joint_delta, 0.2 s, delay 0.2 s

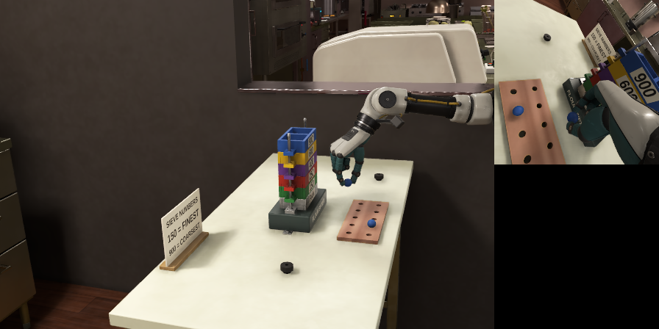R joints 7 47 93 64 -64 -31, 462 -438 873, 2 -3 -100, 87 50 0, 9, tips 15 29 125, 15 61 125, 7 44 66, -9 40 59, -21 39 53. Torso joints 394. Base. Camera 530 973 1375, 13 -94 -31, -99 -12 -5

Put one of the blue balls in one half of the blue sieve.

R602547527512404539491t501512497i502489496m500500497r500501498l500501498 B500500500
